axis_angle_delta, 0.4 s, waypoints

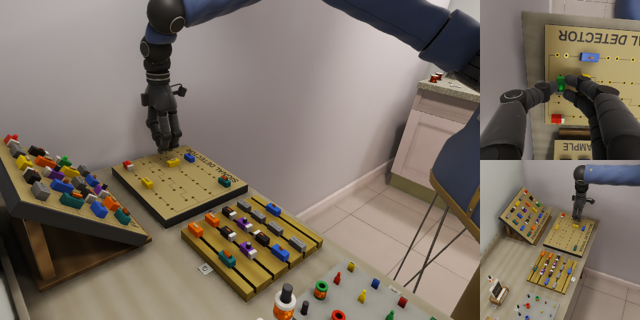R 931 -152 853, -1 1 -100, -72 69 2, 9, tips 0 -15 175, 15 16 178, -15 16 177. Base. Camera 667 664 1261, 4 -88 -47, -99 -8 7

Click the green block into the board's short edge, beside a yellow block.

position: 0.0 0.1 -0.4; rotation: -0.33 -0.94 0.01 0.4; gripper: 0.0; thumb: 0.0 3.6 -2.1; index: 0.0 -3.2 -1.7; middle: 0.0 -3.1 -1.6
